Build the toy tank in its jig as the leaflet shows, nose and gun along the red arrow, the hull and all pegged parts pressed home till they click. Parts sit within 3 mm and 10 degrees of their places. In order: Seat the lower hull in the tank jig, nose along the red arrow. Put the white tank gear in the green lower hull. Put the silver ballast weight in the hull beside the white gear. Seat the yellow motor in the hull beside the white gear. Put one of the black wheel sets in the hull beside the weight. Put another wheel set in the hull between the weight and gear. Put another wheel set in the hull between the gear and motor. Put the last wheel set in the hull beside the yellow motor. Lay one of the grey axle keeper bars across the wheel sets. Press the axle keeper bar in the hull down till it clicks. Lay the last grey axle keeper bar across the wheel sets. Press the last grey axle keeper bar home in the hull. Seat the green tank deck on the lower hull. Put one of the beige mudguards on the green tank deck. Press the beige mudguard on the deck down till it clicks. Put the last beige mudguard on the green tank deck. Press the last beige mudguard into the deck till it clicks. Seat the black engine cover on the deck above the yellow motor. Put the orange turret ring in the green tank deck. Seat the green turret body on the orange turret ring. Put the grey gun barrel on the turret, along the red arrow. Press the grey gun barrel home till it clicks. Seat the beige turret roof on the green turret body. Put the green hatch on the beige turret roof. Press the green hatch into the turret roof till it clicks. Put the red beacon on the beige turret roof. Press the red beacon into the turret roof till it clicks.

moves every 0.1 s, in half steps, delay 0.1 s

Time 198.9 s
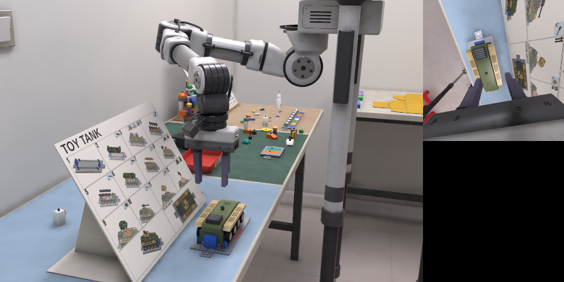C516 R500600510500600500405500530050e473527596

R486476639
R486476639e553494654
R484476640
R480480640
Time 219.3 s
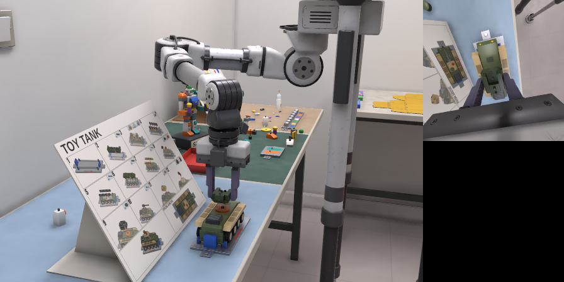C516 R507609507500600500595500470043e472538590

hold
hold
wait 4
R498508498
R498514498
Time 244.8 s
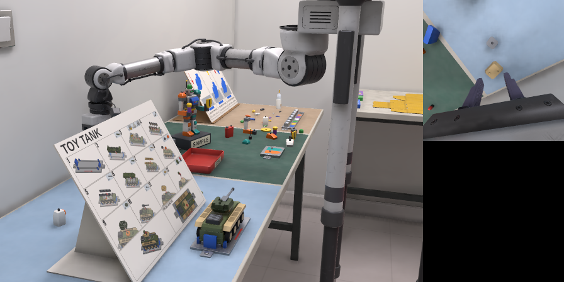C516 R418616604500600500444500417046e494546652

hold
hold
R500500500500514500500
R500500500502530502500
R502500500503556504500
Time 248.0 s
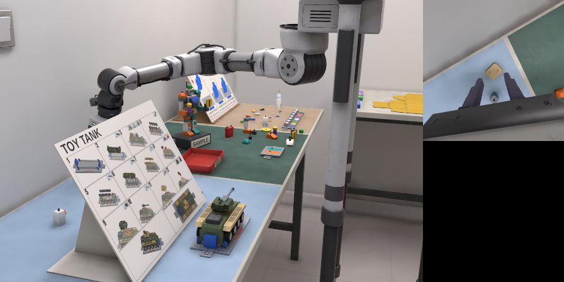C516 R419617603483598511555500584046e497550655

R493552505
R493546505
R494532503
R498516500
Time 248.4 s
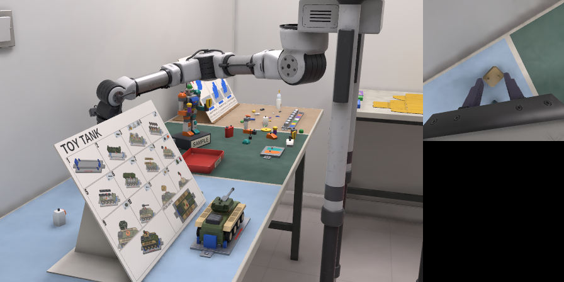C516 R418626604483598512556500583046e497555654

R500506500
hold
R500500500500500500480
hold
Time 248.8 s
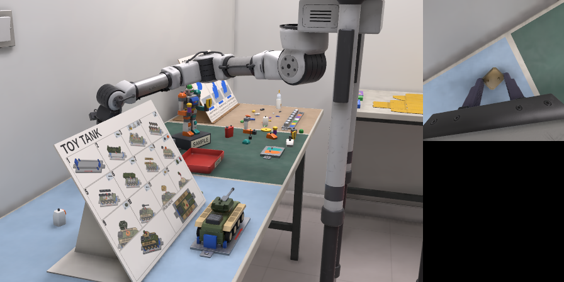C516 R418628604483598512556500583046e497556654

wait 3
R500504500500500500496
R500504500500500500496
hold
hold
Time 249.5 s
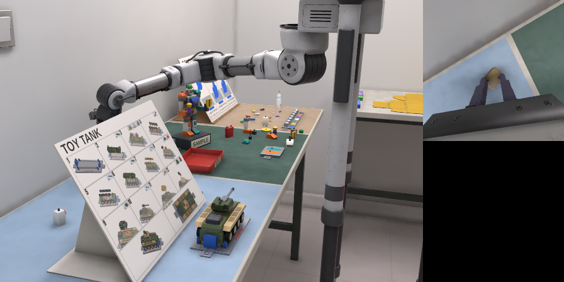C516 R417628604483598512556500583028e497556654

R502488500
R505466495
R513430490
R524404486500496498500
R542388480501484496500
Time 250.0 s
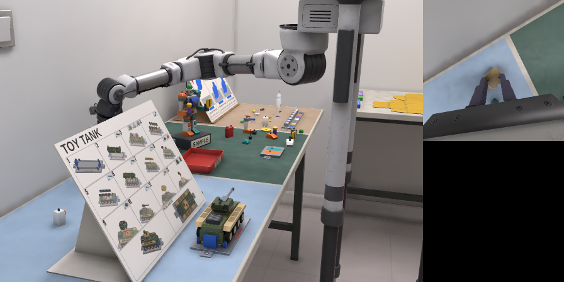C516 R419621603483598512556500583028e497552655

R561390473501472494500
R578410467503458492500
R592432465502446488500
R600452463502438486500e530478524
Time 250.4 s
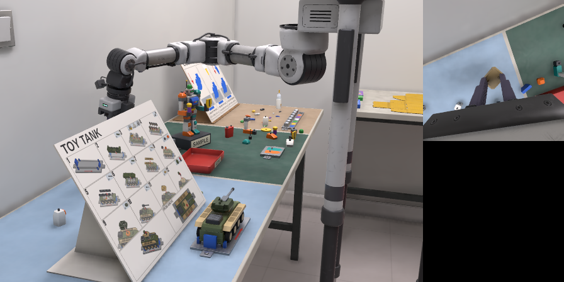C516 R429600598484598510541498591028e501541659

R602460463502434486500e525486519
R602466463502432488500
R601464461500432488500
R603466459498432488500
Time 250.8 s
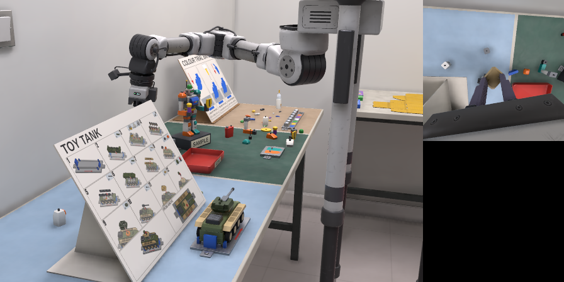C516 R449591591489599506498494600028e506537663

R601468455499432490500
R595476446499430490500
R588486435497428490500
R575498420495428491500
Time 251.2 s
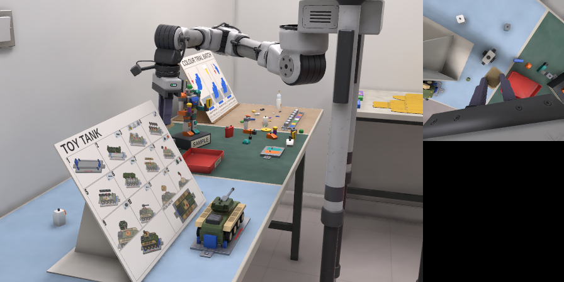C516 R469585582493600501453496588028e509534665

R566508410495430493500e443522456
R554518401495432493500
R546524396493434495500
R541528393491436495500
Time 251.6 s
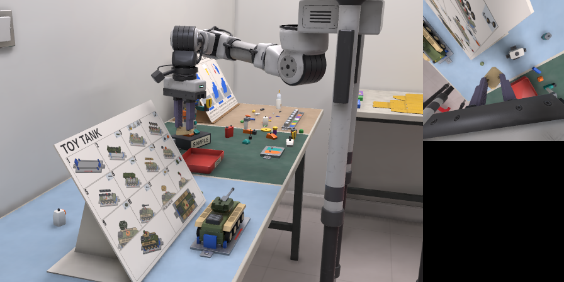C516 R482585568498600497420500560028e498537656

R541528393492436497500
R539528391492436497500
R539528391490436497500
R539526393488436500500
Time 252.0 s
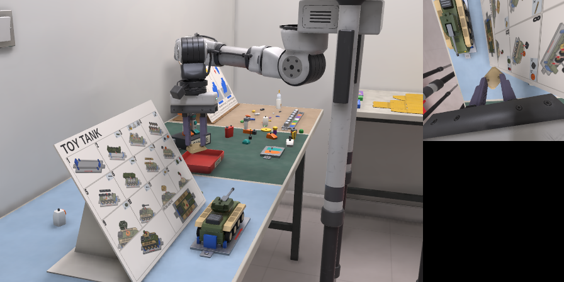C516 R490590547504600493402505519028e484542639

R539526393488436500500e457534399
R539526395488438502500
R538528398488440502500
R534522410488448502500
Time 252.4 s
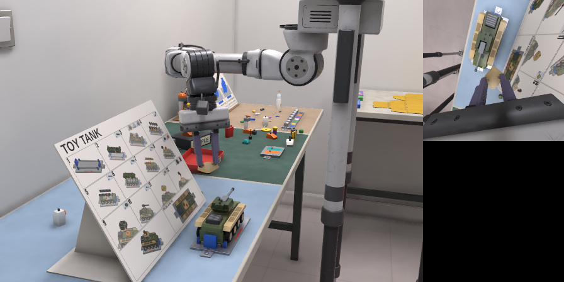C516 R499597523509599488405505470028e475548619

R528518427490456501500
R521514447492468501500
R513512462494478501500
R509510477496488501500
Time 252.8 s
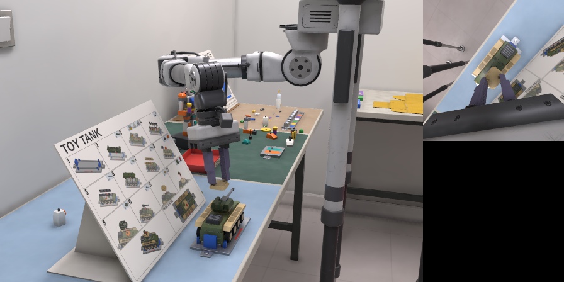C516 R505601508512598485419501441028e472551603

R504510487498494500500
R501506496498498500500
hold
hold
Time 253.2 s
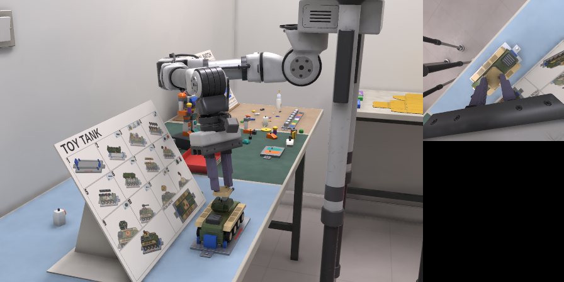C516 R506602505513598484423500436028e472552600

R500500500
hold
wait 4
R500508500502508498500
R498514498502514498500
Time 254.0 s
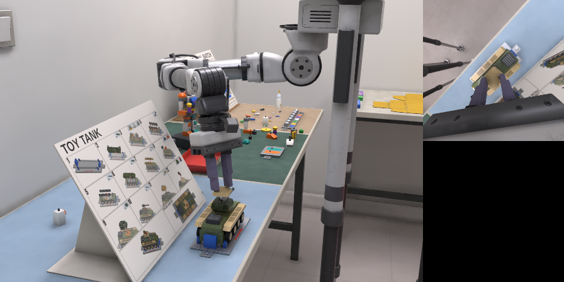C516 R506602505513598484423500437028e472552601

R498516498502512498500
R500512500
R500510500
R500508500
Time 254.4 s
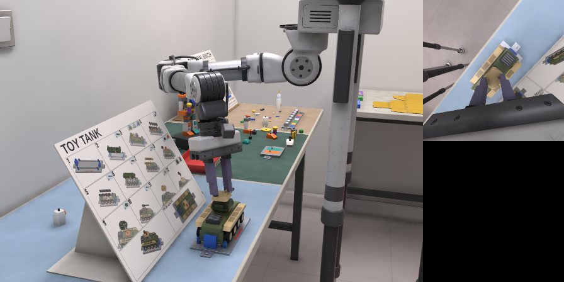C516 R506605505513598484419502442028e472554601

R500508500
R500508500
R500508500
R500504500
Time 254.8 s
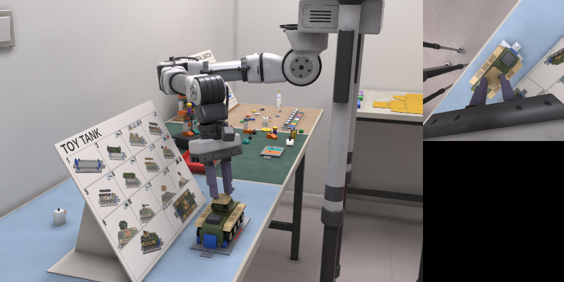C516 R506607505514598484419502442028e472554601

hold
hold
R500506500
R500512500
R500518500
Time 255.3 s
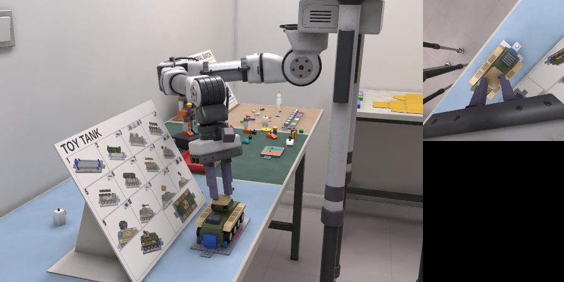C516 R506607505513598484419501442028e472555601

R498522500
hold
R498520500
R498510500
R500498500
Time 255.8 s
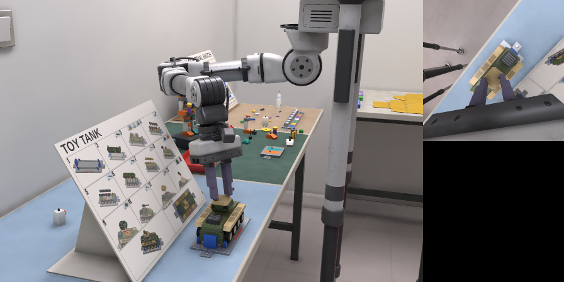C516 R506608505514598483419501442028e472555601

R500496500
R500494498
hold
hold
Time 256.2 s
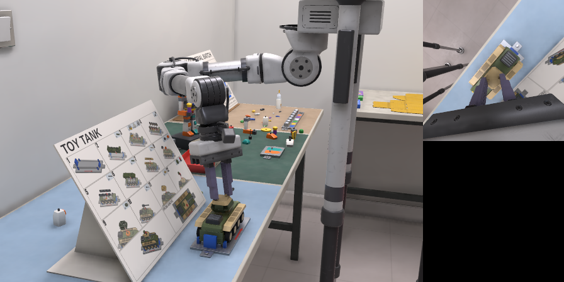C516 R506608505513598484419502442028e472555601

R498494500498500500510
R498494500498500500509
hold
hold
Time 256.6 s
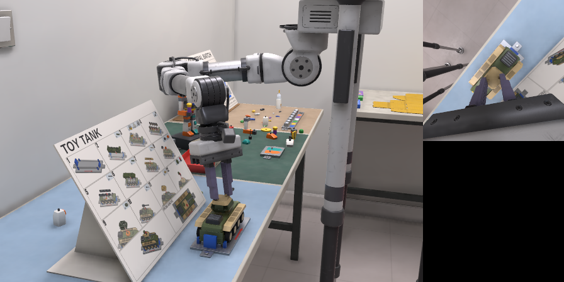C516 R506608505513598484419501442028e472555601

hold
hold
R500492502
R499476504
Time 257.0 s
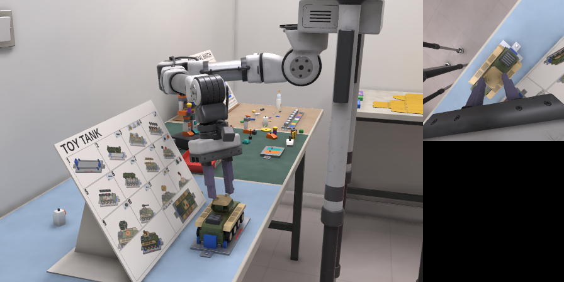C516 R506607505513598484419501442037e472554601

R494460515500492502497e500488512
R488454532501480504500e502484526
R483464551499462508500
R480484570500444512500
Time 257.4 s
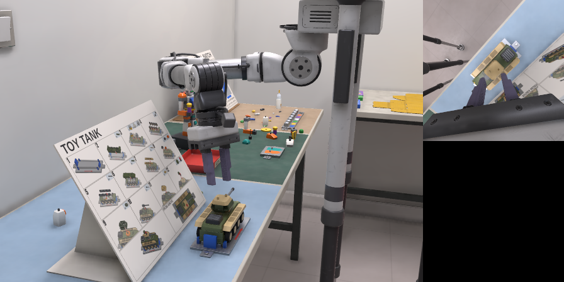C516 R504599509513598485424500435034e472552604

R480504584500430516500
R479512590500422516500
R479514592502418516500
R479512592504416514500
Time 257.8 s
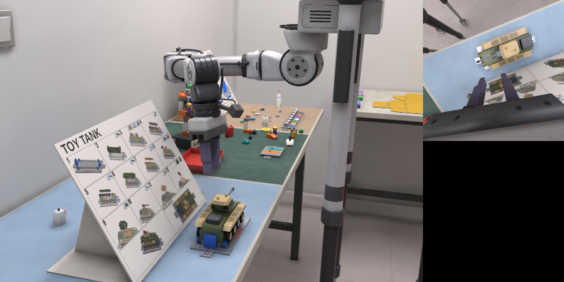C516 R500599525508599489464493407034e475550618

R479512592504416514500
R477512594504418512500
R479516592505418509500
R479518590507420509500e547504576
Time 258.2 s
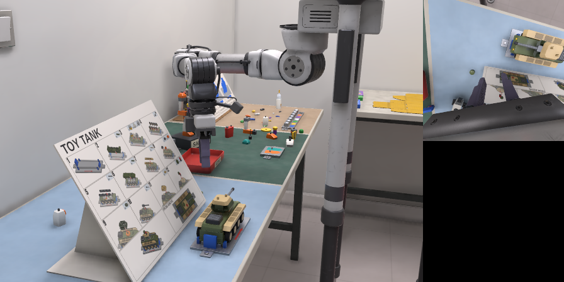C516 R496602544504600495520494402034e482549635

R481530578507430507500
R486546559505448505500
R491556536505466503500
R495552519502482502500
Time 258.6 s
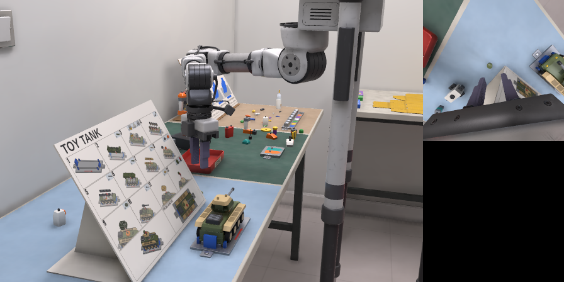C516 R493609557501600499560499420034e491551648

R497540507
R500526502
R500514500
hold
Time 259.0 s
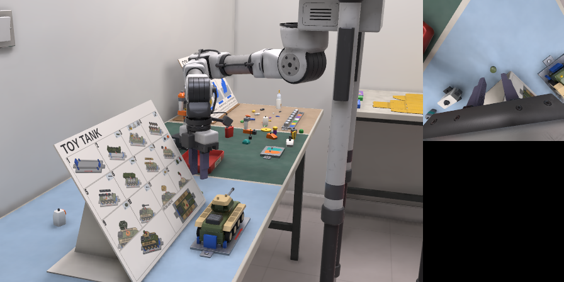C516 R492616559500600500564500423034e493554650

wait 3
R500500500
hold
hold
R500512500
R500526502
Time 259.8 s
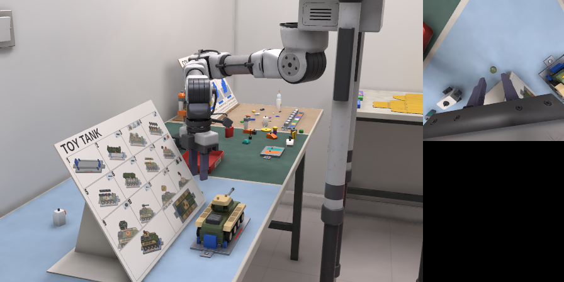C516 R492617559500600500563500423034e493554650

R502546502
R502558502
R502554502
R500538502
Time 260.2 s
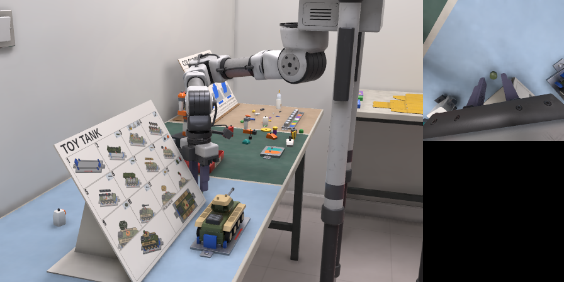C516 R492626559500600500563499423034e494557650

R498520500
hold
hold
R500500500502500500480
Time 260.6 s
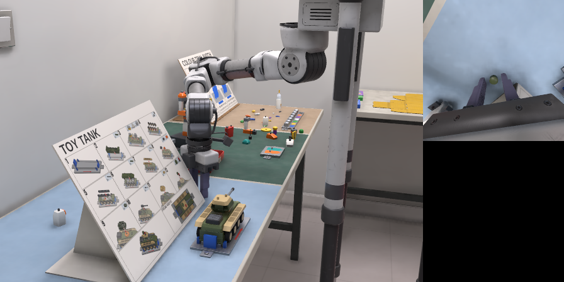C516 R492629559500600499563499423034e494560650

hold
hold
hold
hold
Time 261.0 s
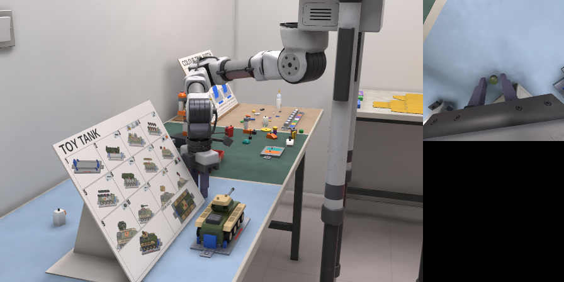C516 R492629559500600500563500423024e494559649

hold
hold
R500500500500500500496
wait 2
R500484500e500496502
R500464500e500492502
R502432498
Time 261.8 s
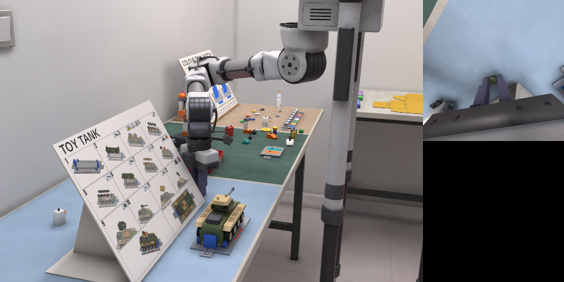C516 R492628559500600500563500423017e494559650

R503410492
R506398473
R511402450
R516424417
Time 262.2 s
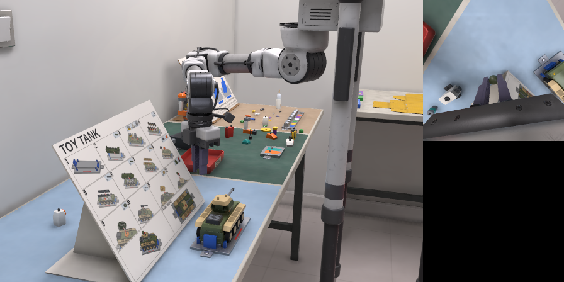C516 R493613557500600500563500423017e491552648

R521452392e429480385
R526478373e430496363
R527492367e442500351
R527498365e455500355
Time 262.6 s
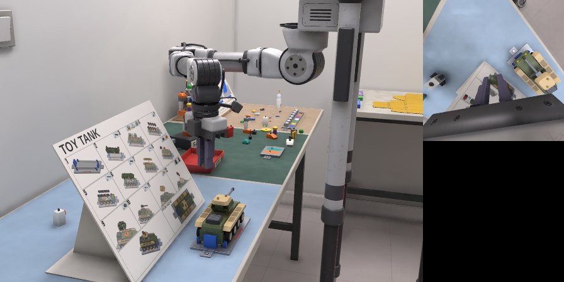C516 R497602535500600501563501423017e478547627

R524498371498500500500e472500361
R522502390e485504381
R517500411e493502408
R513502434e498500432
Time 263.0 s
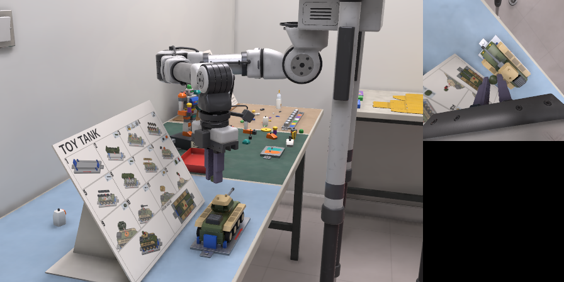C516 R502601511500600501563501423017e472547598

R509502452e500498456
R504506473
R502506488
R499508496
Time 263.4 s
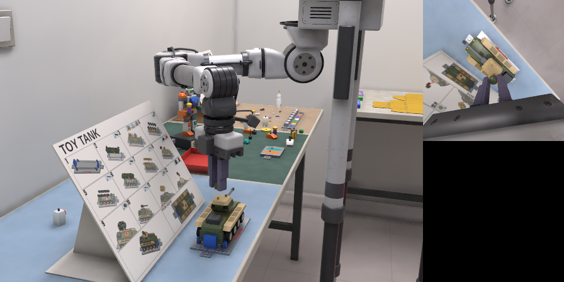C516 R504602503500600500563500423017e472547588

hold
hold
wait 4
R500508502
R500514502
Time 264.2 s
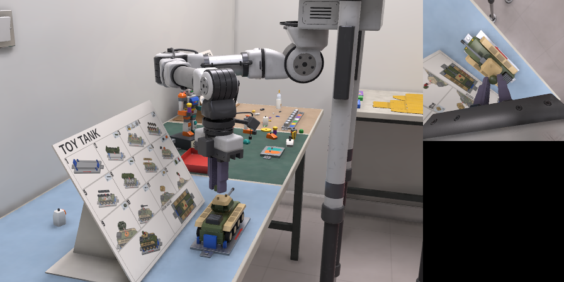C516 R504603502500600500563500423017e472547587

R500516502
R500512500
R500510500
R500508500
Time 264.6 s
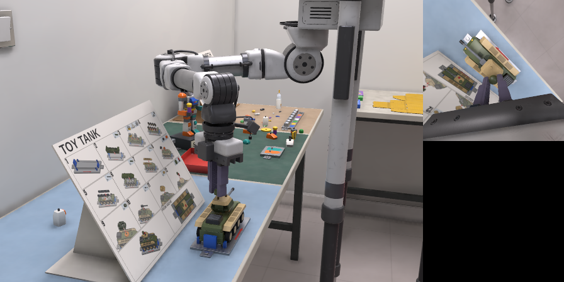C516 R504605503500600500563500423017e472548587

R500508500
R500508500
hold
hold
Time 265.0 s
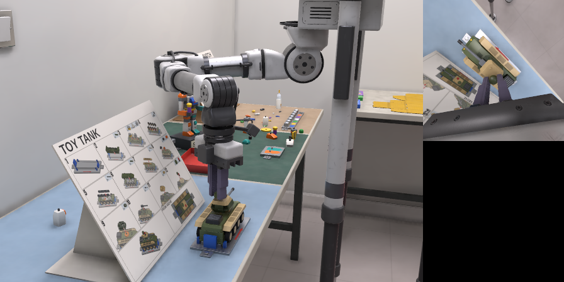C516 R504607503500600500563500423017e472549588

hold
hold
R500500502500500500510
R500500502500500500505
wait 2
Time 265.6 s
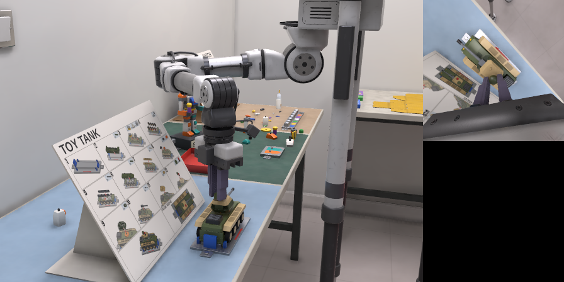C516 R504607502500600500563500423017e472549588

hold
hold
R500498498
R500488498
R500478502
